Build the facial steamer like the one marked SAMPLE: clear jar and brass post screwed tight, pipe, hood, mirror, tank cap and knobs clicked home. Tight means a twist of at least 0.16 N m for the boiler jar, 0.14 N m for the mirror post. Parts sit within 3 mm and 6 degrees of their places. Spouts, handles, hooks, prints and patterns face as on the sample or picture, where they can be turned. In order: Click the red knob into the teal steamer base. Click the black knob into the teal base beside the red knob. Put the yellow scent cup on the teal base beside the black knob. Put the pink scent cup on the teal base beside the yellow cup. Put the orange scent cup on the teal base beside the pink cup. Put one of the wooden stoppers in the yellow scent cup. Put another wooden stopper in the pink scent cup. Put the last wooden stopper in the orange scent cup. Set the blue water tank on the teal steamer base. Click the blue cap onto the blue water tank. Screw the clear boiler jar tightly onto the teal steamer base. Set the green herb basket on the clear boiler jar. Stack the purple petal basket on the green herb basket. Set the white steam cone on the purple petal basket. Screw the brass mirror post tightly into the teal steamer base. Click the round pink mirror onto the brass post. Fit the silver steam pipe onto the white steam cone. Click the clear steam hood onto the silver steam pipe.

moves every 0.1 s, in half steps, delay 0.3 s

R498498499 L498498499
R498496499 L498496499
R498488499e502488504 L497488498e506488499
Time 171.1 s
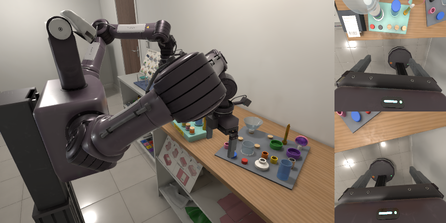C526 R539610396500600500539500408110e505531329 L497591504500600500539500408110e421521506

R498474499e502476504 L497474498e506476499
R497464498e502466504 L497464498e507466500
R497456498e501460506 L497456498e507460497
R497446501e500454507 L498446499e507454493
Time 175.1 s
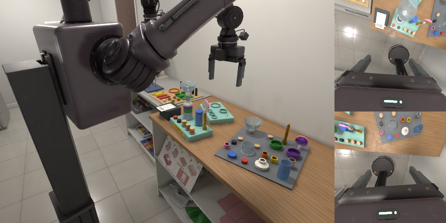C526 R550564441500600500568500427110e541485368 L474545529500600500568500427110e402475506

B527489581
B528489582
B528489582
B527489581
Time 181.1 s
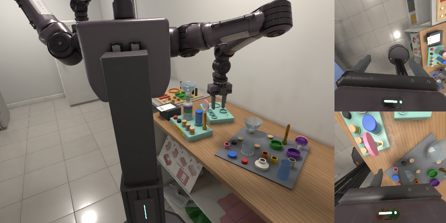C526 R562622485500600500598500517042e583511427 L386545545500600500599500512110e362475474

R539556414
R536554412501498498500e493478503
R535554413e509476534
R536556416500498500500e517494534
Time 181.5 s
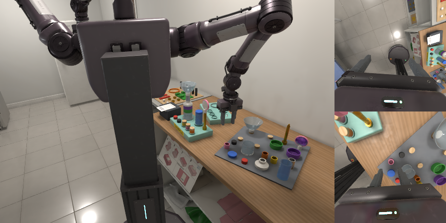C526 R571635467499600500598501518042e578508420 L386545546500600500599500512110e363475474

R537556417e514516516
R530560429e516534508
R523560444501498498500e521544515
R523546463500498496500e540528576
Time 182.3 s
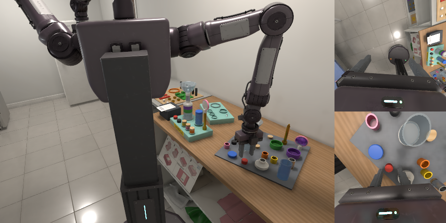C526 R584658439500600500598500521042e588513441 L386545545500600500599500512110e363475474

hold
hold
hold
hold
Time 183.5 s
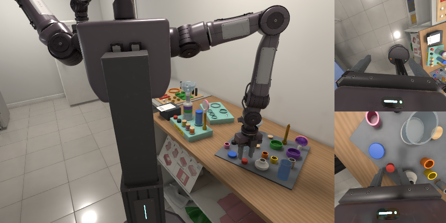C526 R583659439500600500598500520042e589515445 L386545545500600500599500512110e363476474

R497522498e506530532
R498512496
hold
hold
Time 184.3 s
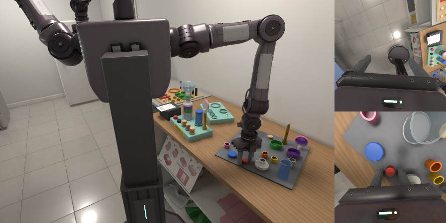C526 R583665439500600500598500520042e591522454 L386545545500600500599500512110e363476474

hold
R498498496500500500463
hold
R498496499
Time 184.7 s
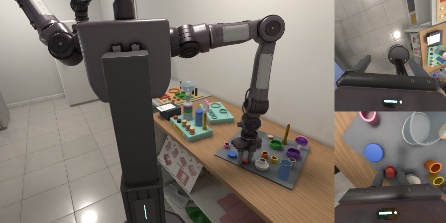C526 R583666439500600500598500520027e591523454 L386545546500600500599500512110e363476474

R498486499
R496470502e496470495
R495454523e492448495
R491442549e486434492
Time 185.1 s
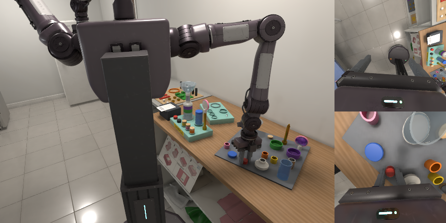C526 R583664439500600500598500520026e591521453 L386545546500600500599500512110e363476474

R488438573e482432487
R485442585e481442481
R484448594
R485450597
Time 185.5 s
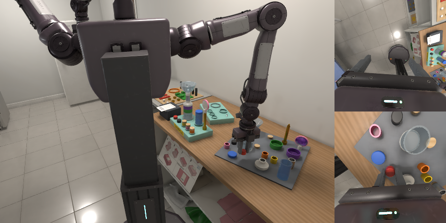C526 R581653449500600500598500520026e588508451 L386545546500600500599500512110e363475474

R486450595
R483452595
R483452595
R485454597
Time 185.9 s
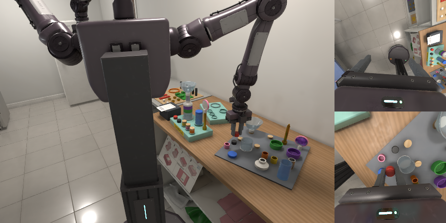C526 R578641471500600500598500520026e585500448 L386545546500600500599500512110e363475474

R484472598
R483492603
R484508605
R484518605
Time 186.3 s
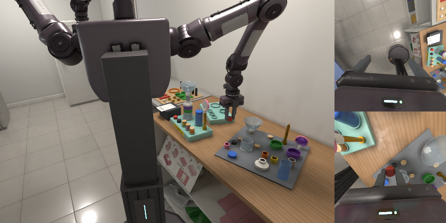C526 R575633492500600499598500520026e586503449 L386545546500600500599500512110e363475474

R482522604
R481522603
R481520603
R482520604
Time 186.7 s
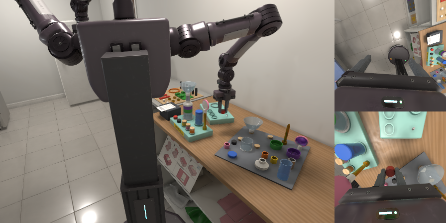C526 R572636516500600499598501520026e591520462 L386545546500600500599500512110e362475474

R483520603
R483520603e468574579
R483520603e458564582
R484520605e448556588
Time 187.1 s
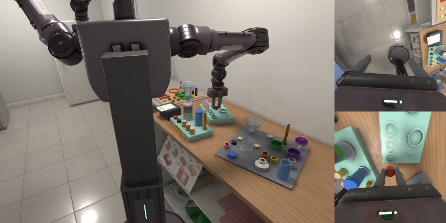C526 R568641540499600499598501520026e589539477 L386545546500600500599500512110e362475474

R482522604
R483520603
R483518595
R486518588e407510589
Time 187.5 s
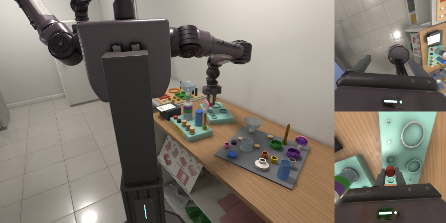C526 R564646563499600499598501520026e578552496 L386545546500600500599500512110e362476474

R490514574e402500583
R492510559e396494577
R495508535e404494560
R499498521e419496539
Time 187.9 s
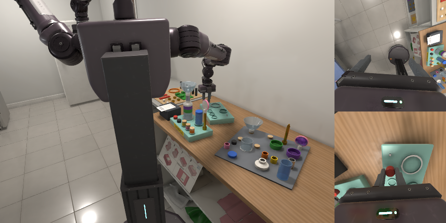C526 R561651583499600499598501520026e559555514 L386545546500600500599500512110e362475473

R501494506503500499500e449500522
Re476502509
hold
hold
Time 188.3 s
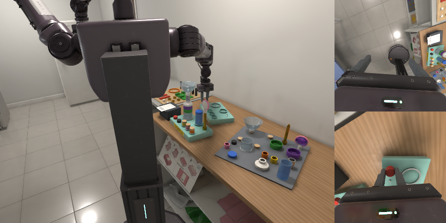C526 R560651590500600500598500520026e544554523 L386545546500600500599500512110e362475473

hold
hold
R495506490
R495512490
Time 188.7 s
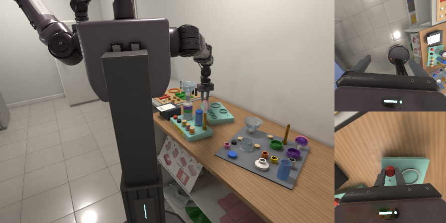C526 R561652590500600500598500520026e543554523 L386545546500600500599500512110e362475473

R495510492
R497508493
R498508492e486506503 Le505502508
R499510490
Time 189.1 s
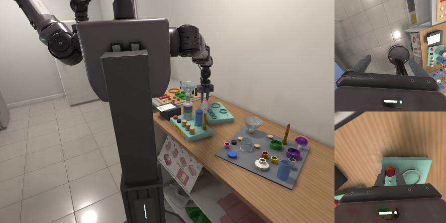C526 R561654590500600501598500520026e540555524 L386545546500600500599500512110e362475473

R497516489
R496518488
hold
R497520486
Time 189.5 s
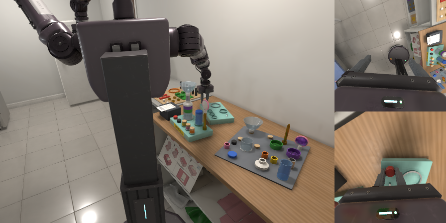C526 R561655590500600501598500520026e538556525 L386545545500600500599500512110e362475474

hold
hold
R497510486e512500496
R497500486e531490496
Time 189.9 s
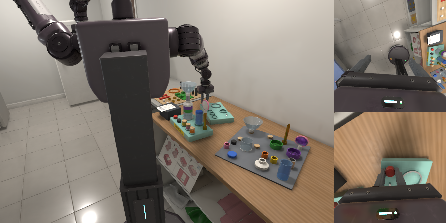C526 R561655590500600501598500520026e537556525 L386545545500600500599500512110e362475474

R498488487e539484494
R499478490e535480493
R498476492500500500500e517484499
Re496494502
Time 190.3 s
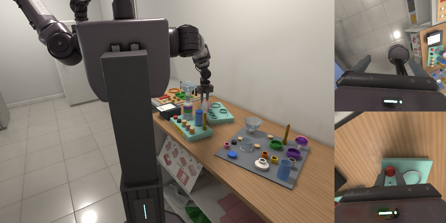C526 R560655590500600500598500520026e543554523 L386546546500600500599500512110e362476474

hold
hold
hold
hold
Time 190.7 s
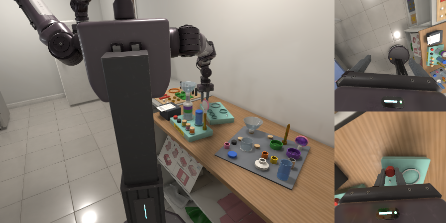C526 R561652589500600500598500520026e547551523 L386545545500600500599500512110e362475473

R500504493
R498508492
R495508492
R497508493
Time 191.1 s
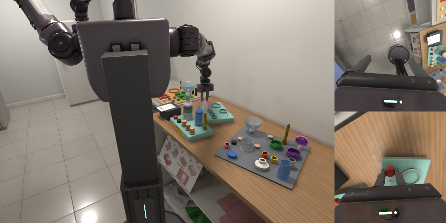C526 R561653590500600500598500520026e546552523 L386545546500600500599500512110e362475473

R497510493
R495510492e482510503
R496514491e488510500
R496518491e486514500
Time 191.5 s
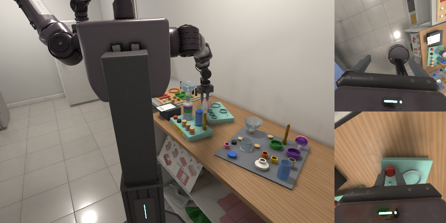C526 R561655590500600500598500520026e541554524 L386545545500600500599500512110e362475473

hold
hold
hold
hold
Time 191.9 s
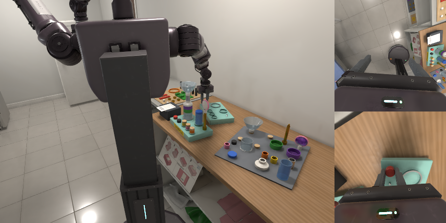C526 R561655590500600500598500520026e540554524 L386545545500600500599500512110e362475474

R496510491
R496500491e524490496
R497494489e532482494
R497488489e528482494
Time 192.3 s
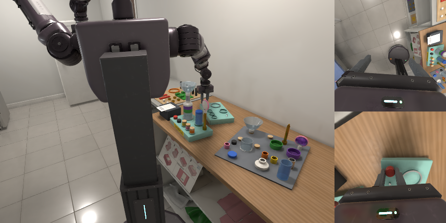C526 R561655590500600500598500520026e541554524 L386545545500600500599500512110e362476474

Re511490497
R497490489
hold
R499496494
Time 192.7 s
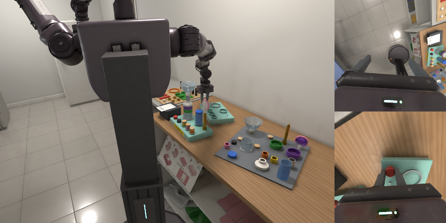C526 R561654589500600500598500520026e548550523 L386545546500600500599500512110e362476473

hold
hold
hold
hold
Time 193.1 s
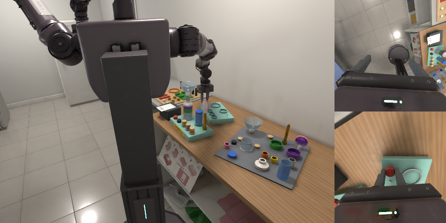C526 R560654589500600500598500520026e548550523 L386545546500600500599500512110e362476473

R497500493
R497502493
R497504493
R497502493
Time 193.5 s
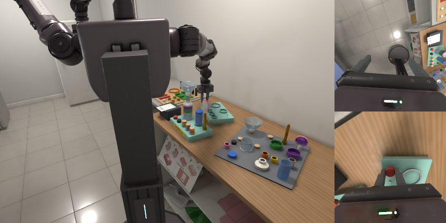C526 R561654589500600500598500520026e548550523 L386545546500600500599500512110e362476473

R497504493
R499508494
R497510493
R498508492
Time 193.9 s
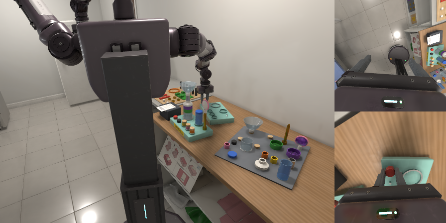C526 R560655589500600500598500520026e547551523 L386545546500600500599500512110e362476473

hold
hold
hold
R500506493
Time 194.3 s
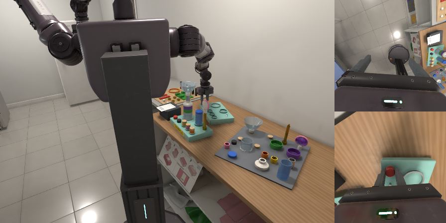C526 R560657589500600500598500520026e544553523 L386545546500600500599500512110e362476473

R500512493
R498518492
R498522492
R498526492
R498526492e487516499
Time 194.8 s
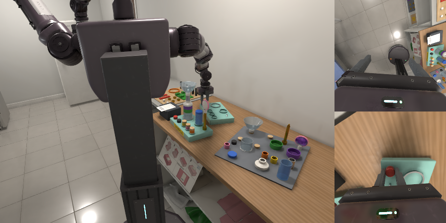C526 R560657589500600500598500520026e541555524 L386545545500600500599500512110e362475474

R498528492e495512497
hold
hold
R500522493
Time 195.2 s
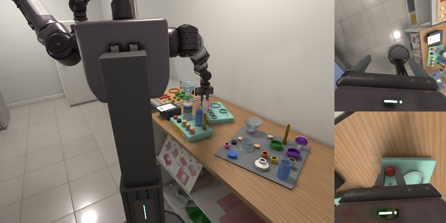C526 R560658589500600501598500520026e540556524 L385545545500600500599500512110e363475474

R500518493
R500512493
R500504493
R498498492
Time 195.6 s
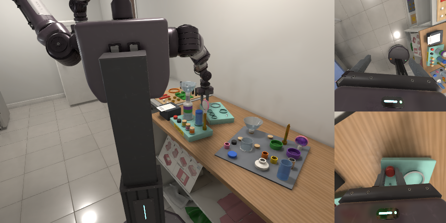C526 R560658589500600500598500520026e540555524 L385545545500600500599500512110e363476474

R497494493
R497492493
hold
hold
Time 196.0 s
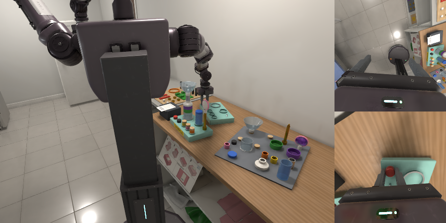C526 R560658589500600500598500520026e545553523 L386545546500600500599500512110e362476474

R499492494500500500515
hold
hold
hold
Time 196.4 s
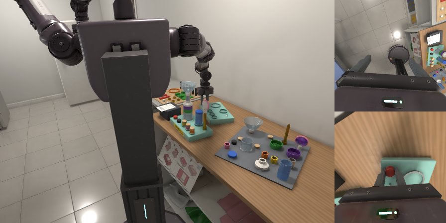C526 R560658589500600500598500520026e545553523 L386545546500600500599500512110e362475473

hold
hold
R496494491
R498478492
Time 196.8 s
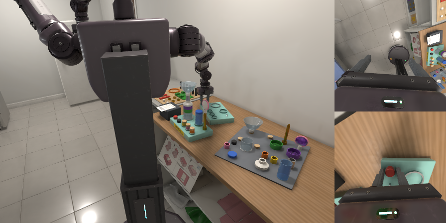C526 R560657589500600500598500520041e545553523 L386545546500600500599500512110e362475473

R500458488500498500500
R503454464500492500500
R509460440500482500500
R516478413500472500500
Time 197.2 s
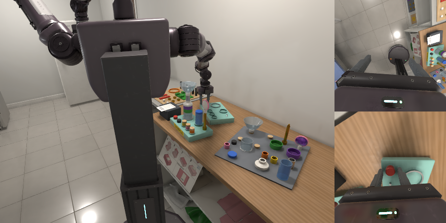C526 R560654589500600500598500521041e550549522 L386545546500600500599500512110e362475473

R517498397500466500500
R517508393499464502500
R516508395499464502500
R515508392500464500500
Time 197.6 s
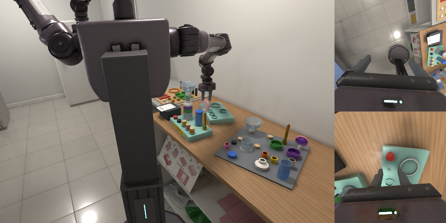C526 R563648575501600500593499536041e572541507 L386545546500600500599500512110e362475473

R515508392500464500500
R517508393499466502500
R519508394499466502500
R520508392500464500500
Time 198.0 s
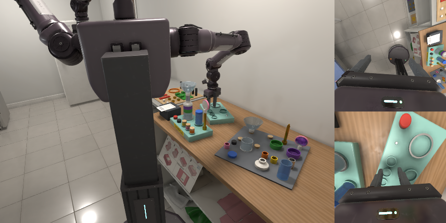C526 R568650552500600500580500560041e584537490 L386545546500600500599500512110e362476474

R520508392500464500500
R519508394500464500500
R518508396500464500500
R519510394500466500500
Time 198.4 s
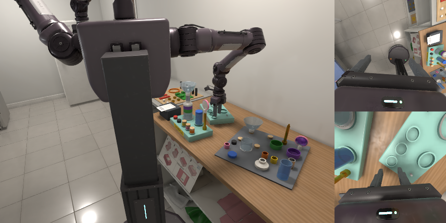C526 R572652528500600500561500579041e590533472 L386545546500600500599500512110e362476474

R519512394500466500500
R518512396500464500500e499476441
R518514396500464500500
R517514405500468500500
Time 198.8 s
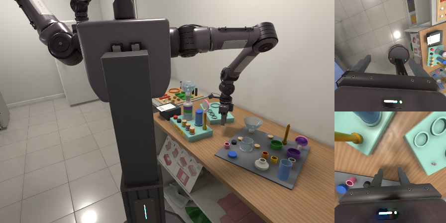C526 R577654506500600500538500592041e592527457 L386545546500600500599500512110e362476474

R515512415500472500500
R510508443500480500500
R505504465500488500500
R502502482
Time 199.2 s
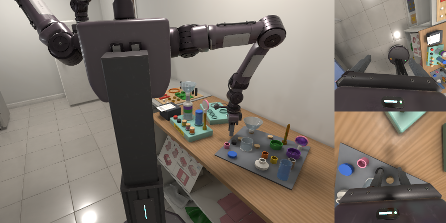C526 R581658484500600500513500599041e591522447 L386545545500600500599500512110e362475474

hold
hold
R498498499
hold
